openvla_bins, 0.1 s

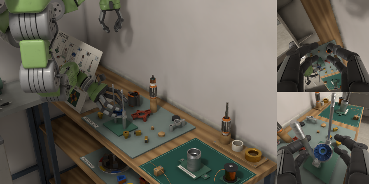R -77 63 1671, 82 57 -9, -39 44 -81, 55, tips 18 -35 146, 18 35 146, -18 36 147, -18 -35 147. L -122 -294 1856, 5 89 46, 98 -13 15, 21, tips 18 19 147, 18 -18 146, -18 -18 147, -18 18 147. Base. Camera 927, -5 -89 -46

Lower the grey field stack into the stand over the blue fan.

127 116 122 128 127 130 112 128 128 128 128 128 128 128 128 128 128 128 128 128 128 128 128 128 128 43 128 128 128 128 128 128 128 128 128 128 128 128 128 128 128
